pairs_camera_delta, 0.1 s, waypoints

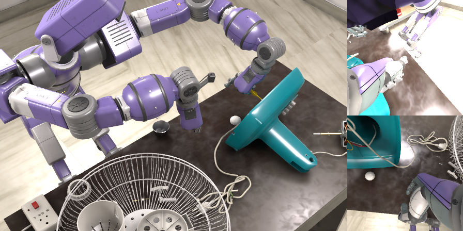R 56 -2 1443, -7 -5 100, 23 97 6, 16, tips 17 25 106, 17 68 107, 6 44 74, -10 40 66. L 257 -93 1591, 24 32 92, 81 -59 -1, 0, tips 54 -100 78, 23 -46 56, 5 -44 52, -12 -42 47. Camera 1143, -3 -68 -73

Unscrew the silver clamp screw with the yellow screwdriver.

R: position x=+0 y=+0 z=+0 grip=-1 thumb thumb_x=+0 thumb_y=+0 thumb_z=-1 index index_x=+0 index_y=+0 index_z=+0 middle middle_x=+0 middle_y=+0 middle_z=+0 ring ring_x=+0 ring_y=+0 ring_z=+0 | L: position x=+23 y=-23 z=-8 rotation rx=+20.2 ry=+20.2 rz=-4.5 thumb thumb_x=+1 thumb_y=+0 thumb_z=+0 index index_x=+0 index_y=-2 index_z=-1 middle middle_x=+0 middle_y=-4 middle_z=+1 ring ring_x=-1 ring_y=-2 ring_z=-2
